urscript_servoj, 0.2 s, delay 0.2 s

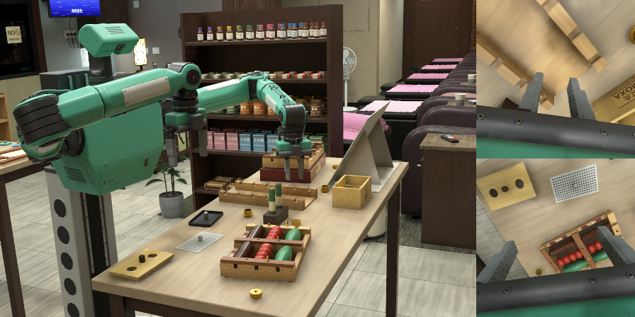R joints 109 35 -86 111 -70 98 -102, 489 -109 271, 0 0 -100, 0 100 0, 110. L joints 113 69 -118 113 94 -80 -3, 514 390 93, 1 0 -100, 70 71 0, 34. Torso joints 568. Base. Camera 1423 -1167 608, -57 78 -24, 81 58 -5
servoj([1.9087, 0.6103, -1.5030, 1.9343, -1.2167, 1.7117, -1.7821]) # right
rq_move(0) # right
servoj([1.9640, 1.2033, -2.0569, 1.9703, 1.6475, -1.4006, -0.0518]) # left
rq_move(177) # left
set_torso([0.568])
set_base([0.000, 0.000, 0.0000])

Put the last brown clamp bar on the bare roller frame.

servoj([1.9091, 0.6099, -1.5030, 1.9325, -1.2169, 1.7128, -1.7835]) # right
servoj([2.0071, 1.5094, -2.0364, 2.1466, 1.5710, -1.5282, 0.2842]) # left
set_base([0.000, 0.000, -0.0002])
